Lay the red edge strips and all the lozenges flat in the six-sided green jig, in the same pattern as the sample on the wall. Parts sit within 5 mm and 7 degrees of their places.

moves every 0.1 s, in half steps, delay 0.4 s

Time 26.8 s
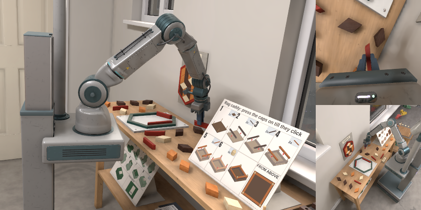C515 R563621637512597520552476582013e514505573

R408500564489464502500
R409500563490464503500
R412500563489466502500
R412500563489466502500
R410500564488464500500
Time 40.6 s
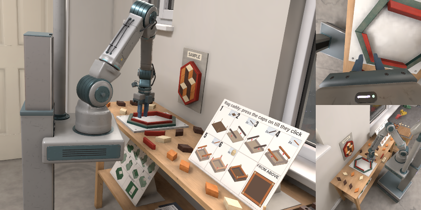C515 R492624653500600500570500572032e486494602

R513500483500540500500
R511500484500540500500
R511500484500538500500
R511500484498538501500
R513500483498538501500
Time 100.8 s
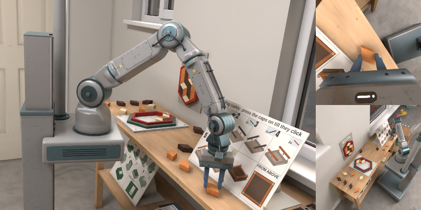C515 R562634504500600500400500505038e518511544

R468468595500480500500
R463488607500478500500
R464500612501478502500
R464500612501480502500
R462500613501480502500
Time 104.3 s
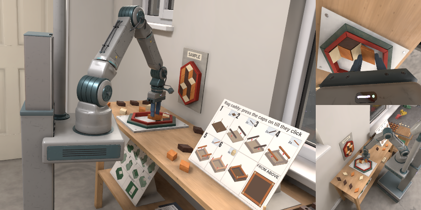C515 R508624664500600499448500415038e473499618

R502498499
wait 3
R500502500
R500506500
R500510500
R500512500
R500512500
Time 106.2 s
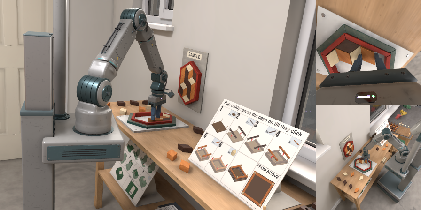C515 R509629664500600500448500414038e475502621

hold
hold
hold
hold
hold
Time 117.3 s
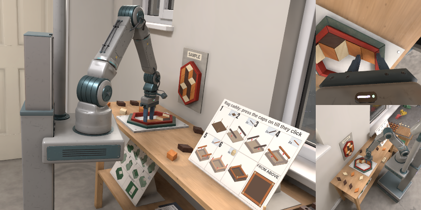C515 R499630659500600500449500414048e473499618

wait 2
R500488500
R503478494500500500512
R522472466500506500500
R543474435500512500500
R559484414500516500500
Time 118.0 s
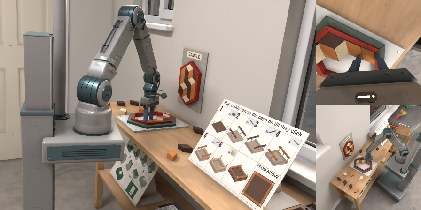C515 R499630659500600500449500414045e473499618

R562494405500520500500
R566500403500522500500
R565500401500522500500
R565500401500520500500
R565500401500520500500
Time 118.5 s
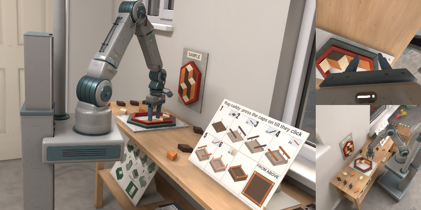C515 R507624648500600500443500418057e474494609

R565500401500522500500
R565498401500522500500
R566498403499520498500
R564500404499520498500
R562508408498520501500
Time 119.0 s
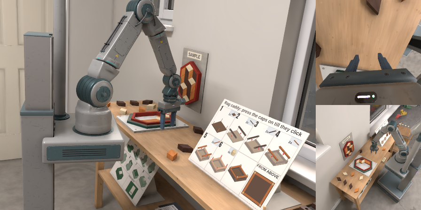C515 R523624623500600500429500430057e484491598

R555516416498520501500
R537530445500514500500
R515538475499508498500
R503528494
hold
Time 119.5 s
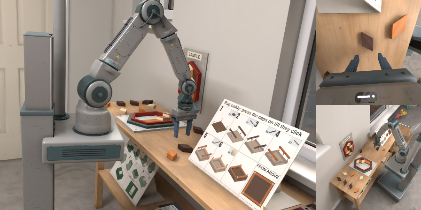C515 R540625598500600500417500445057e493492588

hold
hold
hold
R500504500
R500508500503500501500
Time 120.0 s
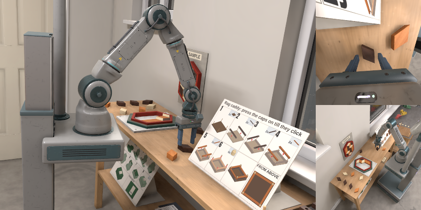C515 R545631590500600499413500451057e501497586

R500510500
R500510500
R498510501
R500510500
R500506500
hold
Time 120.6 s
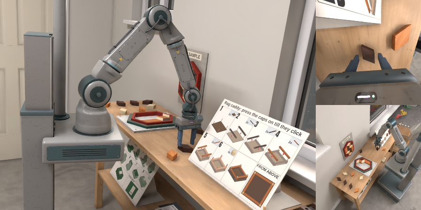C515 R545632590500600500413500451057e502497585

hold
R500500500500500500472
hold
hold
hold
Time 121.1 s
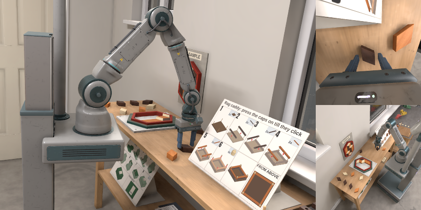C515 R545634591500600501413500451057e503498586

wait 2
R500470500500498500500
R499440503500494500500
R492428521500482500500
R484440544498470501500
R479464570498464501500
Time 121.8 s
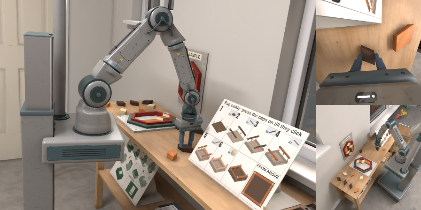C515 R545634591500600501413500451038e503498586

R474484582500462500500
R473498588500462500500
R471500589500462500500
R471500589502462499500
R471500589502462499500
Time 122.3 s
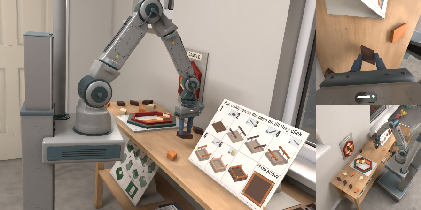C515 R543621597500600500422500438038e492491586

R473500588500462500500
R471500589500462500500
R471500589500462500500
R470500587502462499500
R472500586503462501500
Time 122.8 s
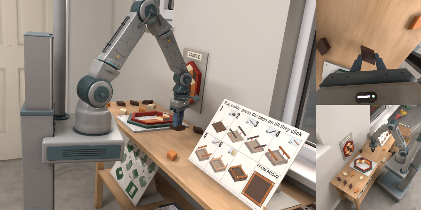C515 R535620622500600500450500413038e488492594

R473498588501462502500
R473498588500462500500
R471500589500462500500
R470500587502462499500
R473500588502462499500
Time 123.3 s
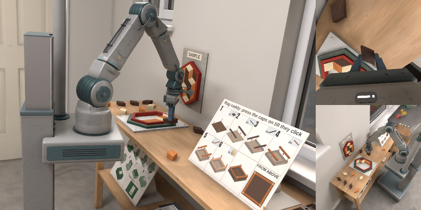C515 R528620642500600500479500402038e486495603

R473500588500462500500
R473500588500462500500
R472502586502464499500
R472504579502466499500
R480516561500474500500
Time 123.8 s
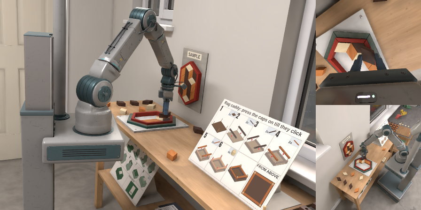C515 R520620667500600500516500401038e486501613

R489524537500482500500
R496520516
hold
hold
hold
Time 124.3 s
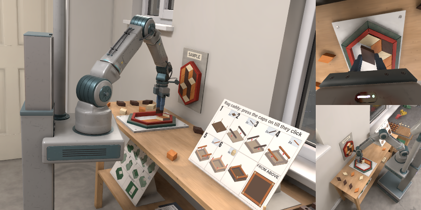C515 R513621688500600500545500411038e486510623

R501502497
R501506497
R501508497
R501508497
R501506497
R500506500
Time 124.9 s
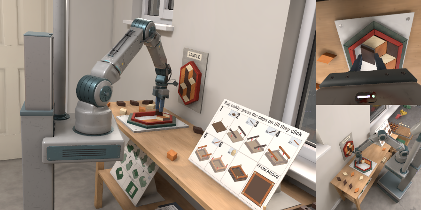C515 R513624690500600500549500413038e486512625

R500508500
R503508501
R504510500
R506510499
R506510499
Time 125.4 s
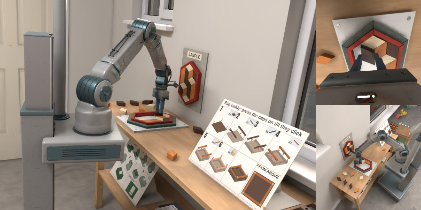C515 R513626689500600500548500413038e487513625

R506508499
R503508498500500500508
R502508499
R500504500500500500510
R500502500500500500507
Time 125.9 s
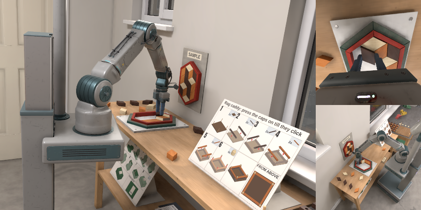C515 R514629689500600500548500413038e488514626

hold
hold
hold
hold
R500488500
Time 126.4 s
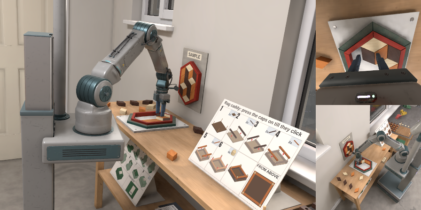C515 R514630689500600500548500413045e488515627

R505476497500502500512
R525468483500510500500
R548472467500520500500
R563482458499528498500
R568494453498534497500
R569500452499536494500
R571502451498536492500
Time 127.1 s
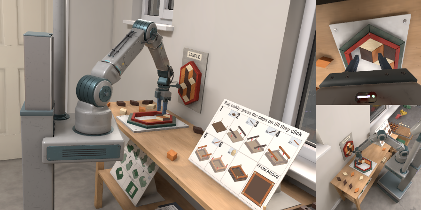C515 R516626688500600500546500411057e488513625

R571500451499536494500
R571500451499536494500
R571500451500536496500
R571500451501536497500e530508480
R572500453502538499500
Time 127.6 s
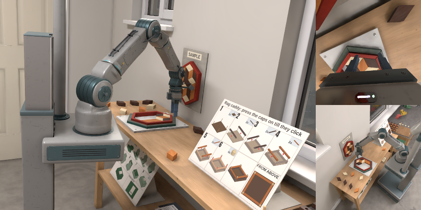C515 R535624675505600498515497401057e492511620

R572502453503538498500
R568508453503536498500
R561516457502534499500
R541530471502526499500
R519536489502514499500
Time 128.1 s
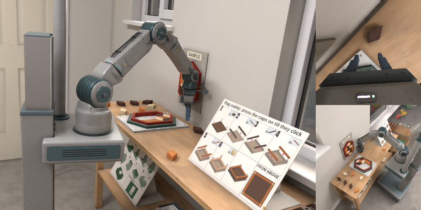C515 R554624663506600497482498402057e498513616

R503526498500506500500
hold
hold
hold
hold
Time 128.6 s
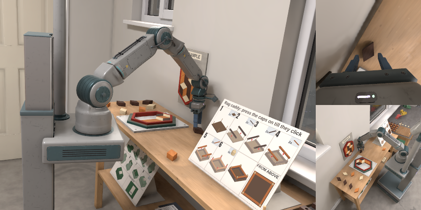C515 R565631656507600497461500408057e505518615

R500502500
R498504501
R498508501500498500500
R498510501
R500510500
R500510500
R500510500
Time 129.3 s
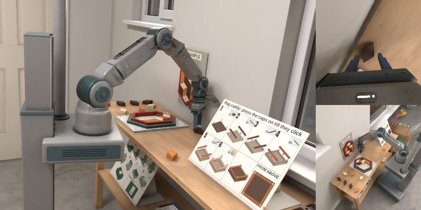C515 R565631656506600497460500408057e505519615

hold
hold
R500500500500500500472
hold
hold
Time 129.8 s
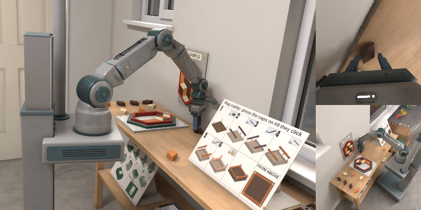C515 R564634656506600497461500408057e506521616

hold
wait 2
R499468498502502499500
R497440499502506499500
R481428504500518500500
R464444510498530501500
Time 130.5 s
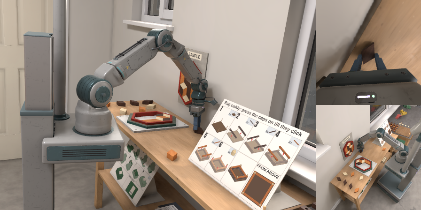C515 R564634656506600497461500408038e506521616

R446466518498538501500
R433484521500538500500
R426496525501538502500
R426498525498538501500
R425500523498538501500
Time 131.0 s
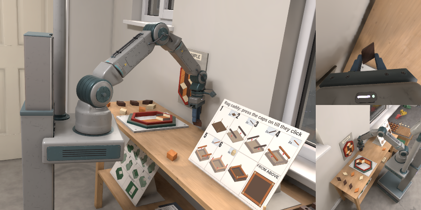C515 R561622657506600497450500413038e500513615

R425500523498538501500
R427500522500540500500
R427500522500538500500
R425500523501538502500
R425500523499538503500
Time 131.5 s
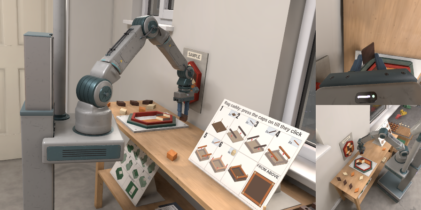C515 R543620663505600495424500435038e487508620

R428500524498538501500
R425500523498538501500
R425502523500538500500
R429506521500538500500
R446516518500530500500
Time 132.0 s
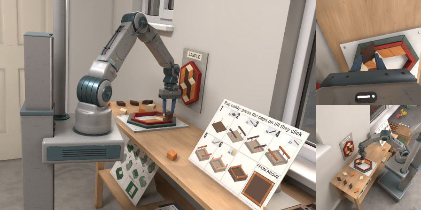C515 R524620669502600494406500465038e475506624

R463524512500520500500
R484520505
hold
hold
hold
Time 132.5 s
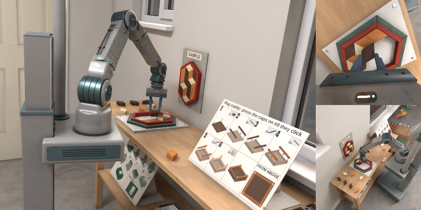C515 R506622674500600493400500497038e464505628

R500500500
R500502500500502500500
R501504502
R501506502
R501510502
R502512499502500499500
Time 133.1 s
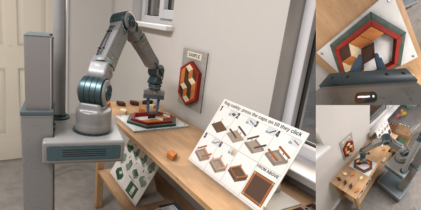C515 R504624675500600493400500501038e463506629

R503510498
R502510496
R501510497
R502510499
R502508499500500500508
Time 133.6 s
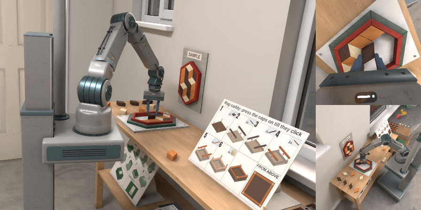C515 R504626675500600493400500502038e463507630

R502508499
R502506499500500500510
R500502500500500500507
hold
hold
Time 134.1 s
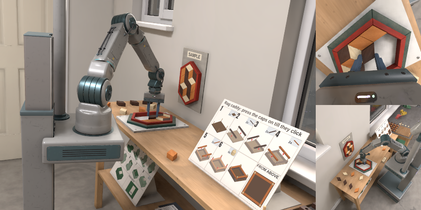C515 R504629675500600494400500502038e464509631

hold
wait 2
R500488500
R500478493500500500512
R509472464500496500500
R517474430500490500500
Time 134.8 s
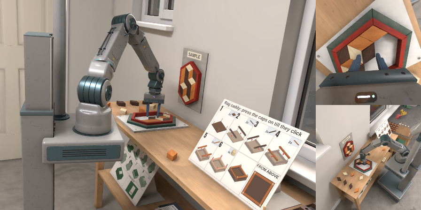C515 R505630675500600494400500502045e464509632

R523482405501486502500
R522494396499484503500
R524500395498482501500
R524500395500482500500
R525498392500482500500
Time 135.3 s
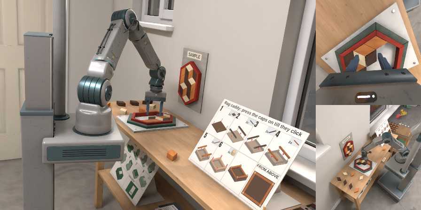C515 R507624665500600494400500497057e464504626

R525500392500484500500
R525500392500484500500
R525500392501482502500
R526500394503482501500
R524500395503482501500
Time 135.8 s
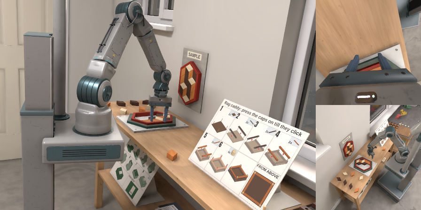C515 R513624638500600494402499482057e471495613

R524500395504484500500
R524500395505484501500
R525500392504482500500
R525500392504482500500
R523500394502482499500
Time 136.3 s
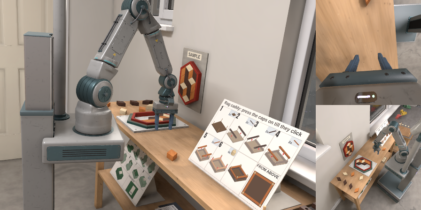C515 R519624614500600496405499468057e479489598

R524502395500482500500
R524508402500484500500
R521518413500486500500
R513530444498490501500
R505538476498494501500
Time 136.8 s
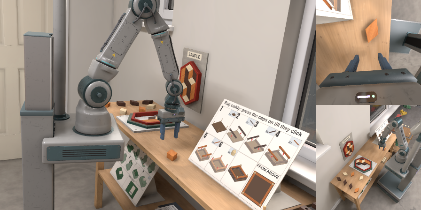C515 R526624584500600500412501452057e486487580

R502526496
R500510500
hold
hold
hold
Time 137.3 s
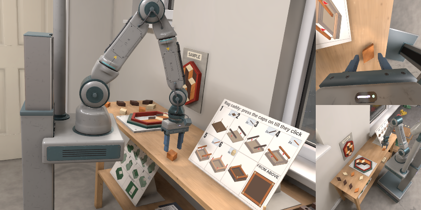C515 R529630569500600500417500444057e495490570

R500504500
R499508503499498498500
R499510503
R498508501
R500510500
